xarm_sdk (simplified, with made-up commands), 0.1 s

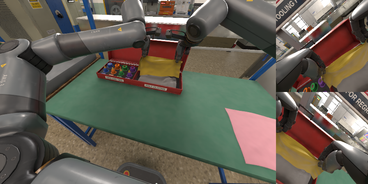R 622 -68 193, 14 0 -99, 99 -4 14, 0, tips 17 41 123, 24 56 123, 6 51 125, -14 43 56. L 635 109 196, 14 -1 -99, -99 4 -14, 0, tips 17 -45 123, 24 -58 123, 6 -50 124, -14 -43 57. Base. Head 14 46. Camera 129 20 418, 68 17 -72, 25 -97 0
right.set_servo_cartesian([621.7, -67.7, 192.8, 172.2, -0.4, 87.7])
right.set_gripper_position(0)
right.move_thumb(17.5, 41.4, 122.6)
right.move_index(24.3, 56.0, 123.4)
right.move_middle(5.6, 51.0, 125.0)
right.move_ring(-13.5, 42.6, 56.2)
left.set_servo_cartesian([634.5, 108.9, 195.9, -172.1, -0.4, -92.4])
left.set_gripper_position(0)
left.move_thumb(16.9, -44.6, 122.7)
left.move_index(24.5, -57.6, 123.5)
left.move_middle(5.6, -49.7, 123.7)
left.move_ring(-13.6, -43.2, 56.6)
base.move(0.0, 0.0, 0.0)
head.move(14.3, 45.7)

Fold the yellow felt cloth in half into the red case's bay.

right.set_servo_cartesian([645.1, -68.2, 190.7, 168.5, -0.5, 87.7])
right.move_thumb(22.6, 75.6, 103.2)
right.move_index(23.4, 40.2, 116.4)
right.move_middle(5.6, 31.7, 113.0)
right.move_ring(-13.3, 41.9, 56.9)
left.set_servo_cartesian([657.7, 108.5, 194.3, -168.4, -0.4, -92.4])
left.move_thumb(23.1, -78.6, 102.6)
left.move_index(23.6, -41.4, 116.6)
left.move_middle(5.6, -33.0, 113.6)
left.move_ring(-13.5, -43.2, 56.6)
base.move(-0.2, 0.0, 0.0)
